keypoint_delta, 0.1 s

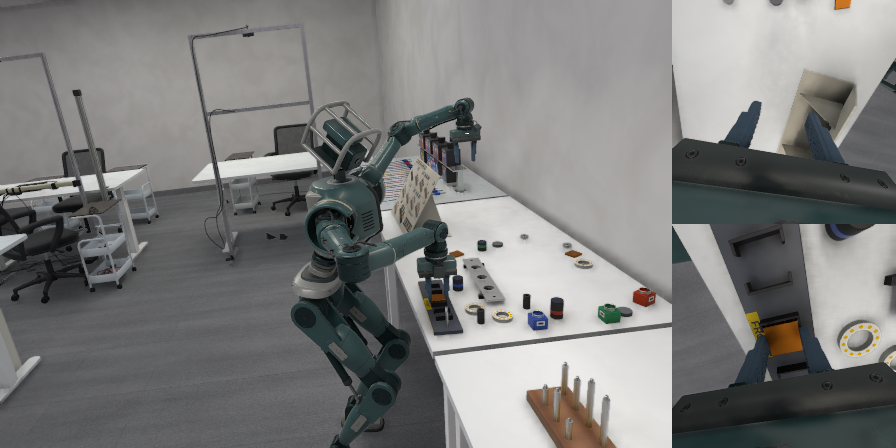R 235 706 1319, 0 100 0, 100 0 -3, 39. L 476 430 1920, -1 100 0, -100 -1 -9, 56. Base. Camera 747, -3 32 95, 99 11 0

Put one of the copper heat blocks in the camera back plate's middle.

R500509500510500500490500500 L500500500 B500500500
